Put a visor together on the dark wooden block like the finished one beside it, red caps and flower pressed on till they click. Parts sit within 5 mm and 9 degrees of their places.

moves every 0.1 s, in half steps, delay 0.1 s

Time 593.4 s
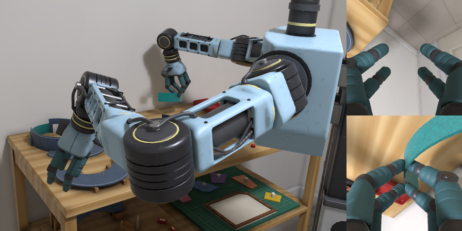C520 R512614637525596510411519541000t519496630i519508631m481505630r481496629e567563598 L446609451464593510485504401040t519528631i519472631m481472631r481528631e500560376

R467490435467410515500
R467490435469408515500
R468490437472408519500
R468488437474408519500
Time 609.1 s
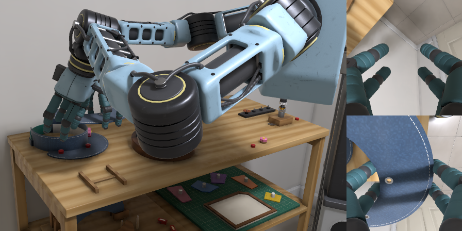C520 R461591498500600500558500419063t518460631i519539631m481539631r481460631e523539542 L446578450464593510485505401040t519528631i519472631m481472631r481528631e502543379

hold
L503494501
hold
hold
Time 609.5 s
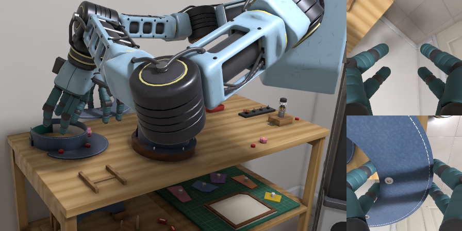C520 R461588498501600500558500419063t518460631i519539631m481539631r481460631e523536542 L446576450464593510485505401040t519528631i519472631m481472631r481528631e502539379

R519502511 L518504517507502496500
R542512525 L535514535514504493500
R576526546 L561528565529506486500
R604540564 L582540590539508479500
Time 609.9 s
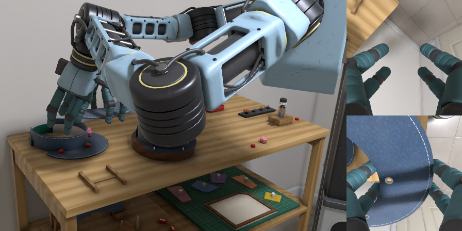C520 R464589499500600500558500419063t518460631i519539631m481539631r481460631e524537545 L448577453466593514484509402040t519528631i519472631m481472631r481528631e502540379

R624548577500502500500 L600548606547510477500
R637552582 L609554615552512473500
R643554584 L613556618554512472500
R644556585 L614558619555512471500
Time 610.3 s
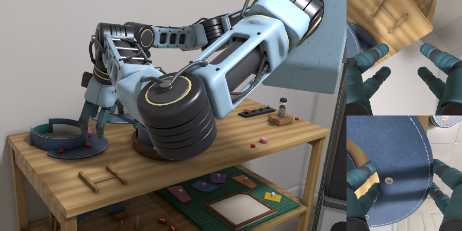C520 R482597511499600500558501418063t518460631i519539631m481539631r481460631e534546563 L463585470479590538481534408040t519528631i519472631m481472631r481528631e505545379

R644556585 L614558619556512473500
R641556585 L614558619556512473500
R636554581 L614558619556510473500
R626550573 L614558619555510474500
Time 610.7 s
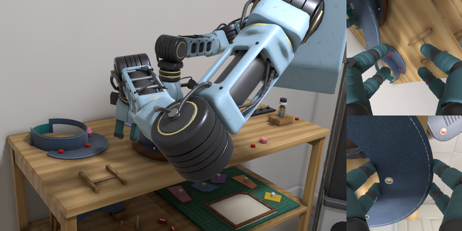C520 R504606523499600500558501418063t518460631i519539631m481539631r481460631e551551580 L481594489496577563483562423040t519528631i519472631m481472631r481528631e511554382

R599546557 L608558614553510475500
R568540539 L599554605550510477500
R538528521 L582544585541506483500
L559532562530504488500
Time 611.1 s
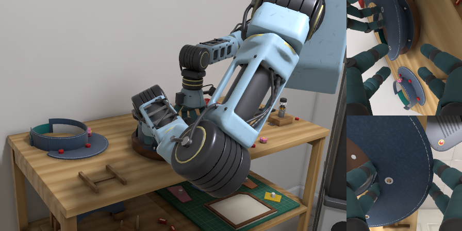C520 R519613532500600500558500418063t518460631i519539631m481539631r481460631e567550590 L498602507509557582490582444040t519528631i519472631m481472631r481528631e518565389

L536520536519502492500
L519510519
hold
Ri499476496m499476496r499523497
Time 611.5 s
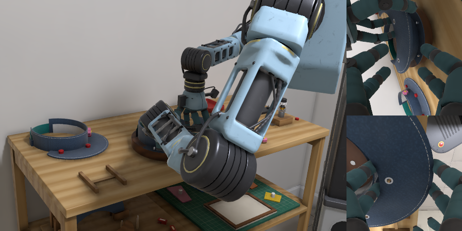C520 R520614533500600500558500418063t518460631i519539631m481539631r481460631e569550590 L504605513513548587493588453040t519528631i519472631m481472631r481528631e522570393

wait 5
Ri499476496m499476496r499523497
Ri499476496m499476496r499523497
Ri499476496m499476496r499523497
Ri499476496m499476496r499523497
Ri499476496m499476496r499523497
Ri499476496m499476496r499523497
Ri499476496m499476496r499523497
Ri499476496m499476496r499523497 L503504508
Ri499476496m499476496r499523497 L505512526501502502500
Ri499476496m499476496r499523497 L507520543
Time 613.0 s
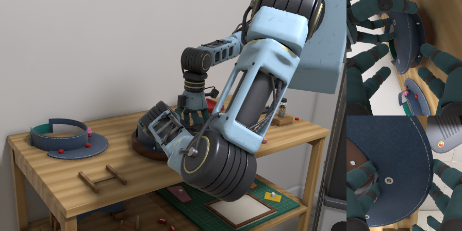C520 R520614533500600500558500418063t518460631i519539631m481539631r481460631e569550590 L504606514513547587493588453040t519528631i519472631m481472631r481528631e522570393

R502500499i499476496m499476496r499523497 L507524555
Ri499476496m499476496r499523497 L508524557
Ri499476496m499476496r499523497 L509522554
Rt501515499i499476496m499476496r499523497 L507516541
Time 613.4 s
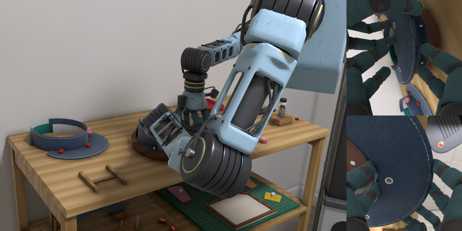C520 R520614533500600500558500418063t518460631i519539631m481539631r481460631e569550590 L505609522514547587492588454040t519528631i519472631m481472631r481528631e522573401

Ri499476496m499476496r498523497 L506510524
Ri499476496m499476496r498523497
Ri499476496m498476496r498523497
Ri499476496m499476496r498523497
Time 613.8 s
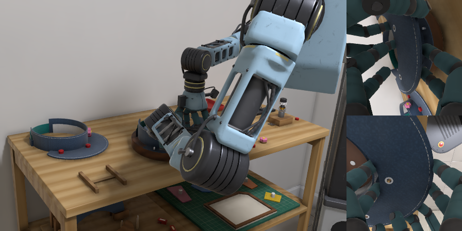C520 R520614533500600500558500418063t519460631i519539631m481539631r481460631e569550590 L506611526514547587492588454040t519528631i519472631m481472631r481528631e522575406

Ri499476496m499476496r498523497
Ri499476496m499476496r498523497
Ri499476496m499476496r498523497 Lt500483500i500509501m500509501r500491501
Ri499476496m499476496r499523497 Li500517496m500517496
Ri499476496m499476496r499523497 Li500517495m500517495r500490500
Ri499476496m499476496r499523497 Lt500493499i500517494m500517494r500489499
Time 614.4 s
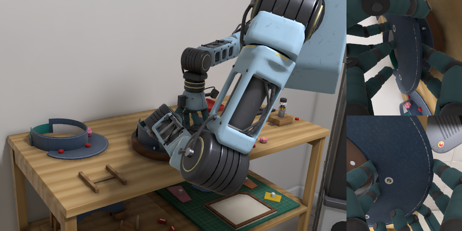C520 R520614533500600500558500418063t519460631i519539631m481539631r481460631e569550590 L506611526514547587492588454023t519517632i519478631m481478631r481523632e522575406

Ri499476496m499477496r499523497 Lt499492498i500516493m500516493r500490499
Ri499476496m499477496r499523497 Lt499490497i500515493m500515493
Ri499476496m499477496r499523497 Lt499489497i500514493m500514493r500496500
Ri499476496m499477496r499523497 Li500513493m500513492
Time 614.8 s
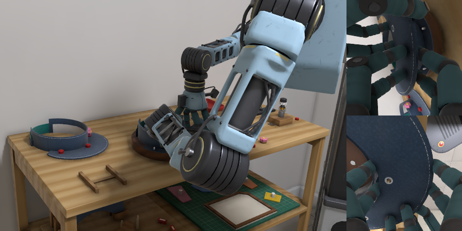C520 R520614533500600500558500418063t519460631i519539631m481539631r481460631e569550590 L506611526514547587492588454000t518511631i519497624m481496624r481513631e522575406

Ri499476496m499477496r499523497 Lt500490496i500514491m500514490r500497500
Ri499476496m499477496r499523497 L500498500500500500500t501489495i500514490m500514490r500495499
Ri499476496m499477496r499523497 Lt501488494m500514490r500493498
Ri499476496m499477496r499523497 Lt501487493m500514490r500491497
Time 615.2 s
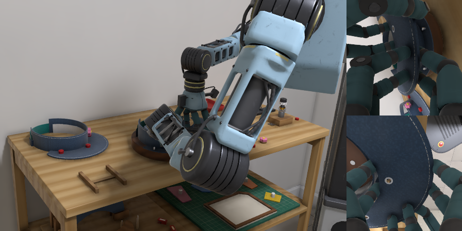C520 R520614533500600500558500418063t519460631i519539631m481539631r481460631e569550590 L506611526514547587492588454000t518512632i519501623m481501622r481513632e522575406

Ri499476496m499477496r499523497 Lt501487493r500489496
Ri499476496m499477496r499523497
Ri499476496m499477496r499523497
Rt500508500i499488499m499488499r499512500
Rt500499500i500499500m500499500r500499500
Rt500498500i500502500m500502500r500498500
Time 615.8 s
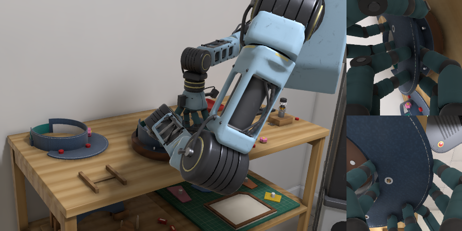C520 R520614533500600500558500418064t519459631i519539631m481539631r481459631e569550590 L506611526513547587491588454000t519512631i519501622m481502622r481513632e522575406

R502500499t500496500i500504500m500504500r500496500
Rt500491500i500511500m500511500r500491500
Rt500489500i500512500m500512500r500490500 Lt499498501m500507496r500497499
Rt500493500i500508500m500509500r500493500 Lt498497501m500512493r500495498
